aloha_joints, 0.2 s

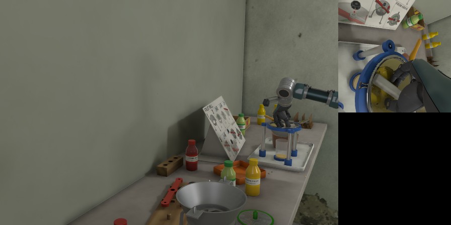R joints 66 19 -63 75 29 -95 39, 662 -97 151, -16 -34 -92, 99 -7 -15, 35, tips 15 22 124, 23 71 125, 6 72 125, -10 40 66, -21 39 59. Torso joints 732. Base. Camera -640 843 540, 94 -27 -20, -28 -96 -1
[1.154, 0.329, -1.093, 1.312, 0.500, -1.661, 0.679, 0.36, 0.015, 0.022, 0.124, 0.023, 0.071, 0.125, 0.006, 0.072, 0.125, -0.010, 0.040, 0.066, -0.021, 0.039, 0.059, 0.732, 0.000, 0.000, 0.000]

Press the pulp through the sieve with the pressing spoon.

[1.156, 0.337, -1.112, 1.312, 0.511, -1.647, 0.693, 0.36, 0.015, 0.022, 0.124, 0.023, 0.072, 0.125, 0.006, 0.072, 0.125, -0.010, 0.040, 0.065, -0.021, 0.039, 0.059, 0.733, 0.000, 0.000, 0.000]
